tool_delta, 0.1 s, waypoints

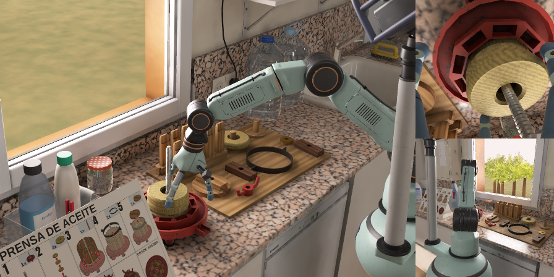R -37 945 1512, -17 99 -1, -98 -17 -6, 142, tips 0 -83 146, 72 42 146, -72 42 146. Base. Camera 1060, 2 45 89, 100 -4 0

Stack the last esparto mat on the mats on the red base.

R493497472499500501500t500498499i502501499m497501499 B500500500
